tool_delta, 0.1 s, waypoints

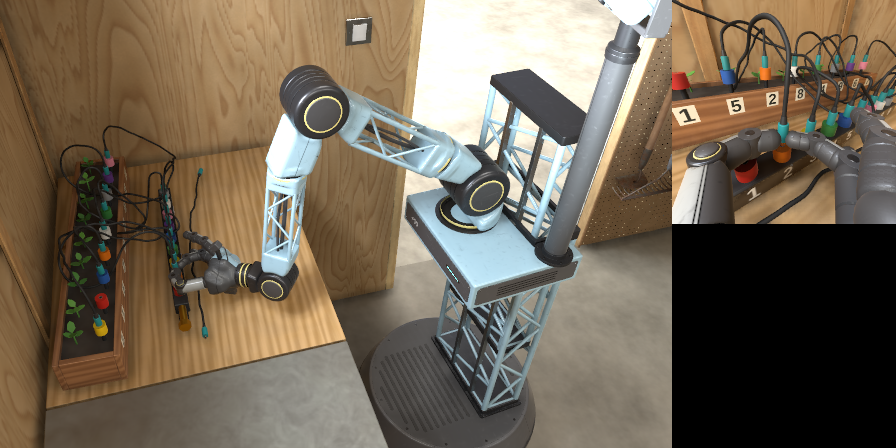R -384 1123 1106, -95 15 26, 27 3 96, 4, tips 0 -16 158, 30 95 176, 0 12 161, -30 95 176. Base. Camera 2073, 1 66 75, 100 -2 0

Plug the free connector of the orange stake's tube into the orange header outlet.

R497501505500500503496t500524481i500500500m500463467r500500500 B500500500
